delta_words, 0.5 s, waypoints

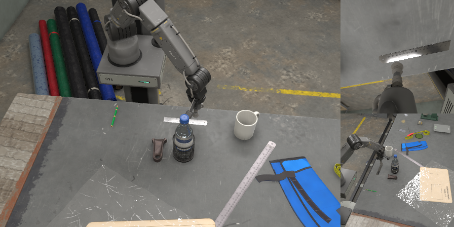R 83 1059 887, -1 100 0, -99 -1 13, 40. Base. Camera 1104, -1 76 65, 100 2 0

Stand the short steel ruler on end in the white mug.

R right 2 down 42 tipaway 0
